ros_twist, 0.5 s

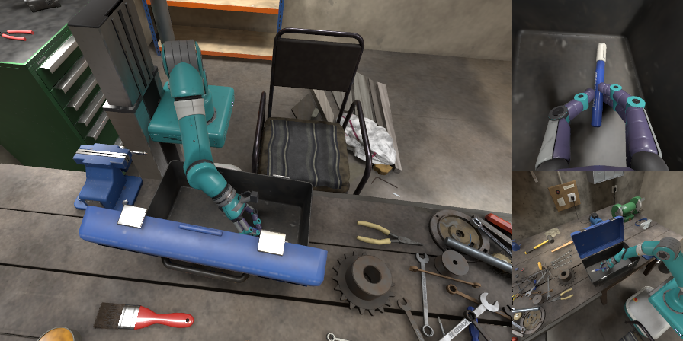R 337 -457 22, 67 -30 -68, -18 -95 24, 6, tips 0 -11 123, 10 7 122, -10 13 124. Camera 348 -773 728, -4 59 -81, 99 10 3

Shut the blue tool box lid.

twist: {linear: {x: -0.006, y: 0.004, z: 0.060}, angular: {x: 0.00, y: 0.00, z: 0.00}}
gripper: {position: 0.043}
thumb: {thumb_x: 0.000, thumb_y: -0.042, thumb_z: -0.001}
index: {index_x: 0.000, index_y: 0.048, index_z: 0.002}
middle: {middle_x: 0.000, middle_y: 0.041, middle_z: -0.001}
